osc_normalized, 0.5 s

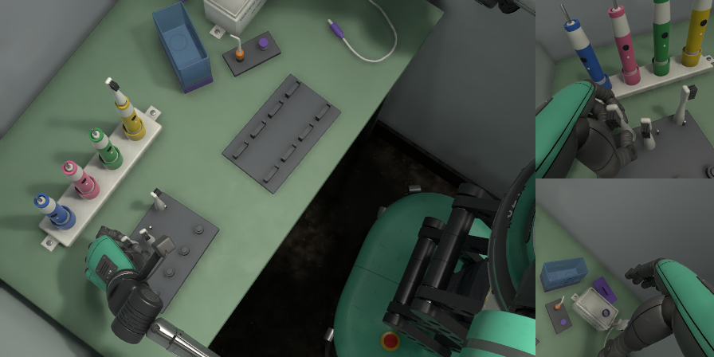R 575 -223 354, 0 0 -100, 100 0 0, 96, tips 15 -12 123, 21 106 124, 4 106 125, -13 107 122, -28 104 102. L 628 242 65, -4 -40 -92, -99 11 -1, 1, tips 18 -34 106, 19 -57 108, 7 -44 68, -10 -40 60, -21 -40 54. Base. Camera 344 348 1309, 9 -24 -97, -91 -42 2

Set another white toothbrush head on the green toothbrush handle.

[0.000, 0.000, 0.000, 0.000, 0.000, 0.000, -1.00, 0.000, 0.000, 0.000, 0.000, 0.000, 0.000, 0.000, 0.000, 0.000, 0.000, 0.000, 0.000, 0.000, 0.000, 0.000, 0.166, -0.155, 0.597, -0.003, 0.002, 0.118, 1.00, 0.000, 0.000, 0.000, 0.000, 0.000, 0.000, 0.000, -0.006, -0.020, 0.001, -0.010, -0.017, -0.004, -0.010, -0.018, 0.000, 0.000, 0.000]
